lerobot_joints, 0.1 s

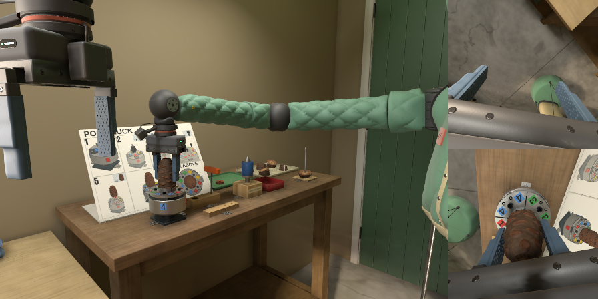R joints 86 19 -81 81 -96 97 161, 874 42 134, 1 0 -100, 99 -16 1, 54. L joints -23 122 20 100 118 -80 20, 705 566 295, 0 0 -100, 0 -100 0, 110. Torso joints 633. Base. Camera 446 827 350, 30 -94 -16, -95 -30 -1
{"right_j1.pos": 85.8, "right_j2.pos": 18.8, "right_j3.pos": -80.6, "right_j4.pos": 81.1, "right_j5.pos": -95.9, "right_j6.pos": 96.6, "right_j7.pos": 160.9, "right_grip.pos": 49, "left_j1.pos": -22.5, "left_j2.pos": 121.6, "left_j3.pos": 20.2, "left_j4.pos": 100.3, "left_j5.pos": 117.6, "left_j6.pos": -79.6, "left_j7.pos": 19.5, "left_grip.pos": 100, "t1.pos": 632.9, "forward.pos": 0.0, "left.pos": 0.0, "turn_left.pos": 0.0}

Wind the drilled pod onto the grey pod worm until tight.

{"right_j1.pos": 85.8, "right_j2.pos": 18.6, "right_j3.pos": -80.5, "right_j4.pos": 80.8, "right_j5.pos": -95.6, "right_j6.pos": 97.0, "right_j7.pos": 162.4, "right_grip.pos": 40, "left_j1.pos": -22.5, "left_j2.pos": 121.6, "left_j3.pos": 20.2, "left_j4.pos": 100.3, "left_j5.pos": 117.6, "left_j6.pos": -79.6, "left_j7.pos": 19.5, "left_grip.pos": 100, "t1.pos": 632.9, "forward.pos": 0.0, "left.pos": 0.0, "turn_left.pos": 0.0}
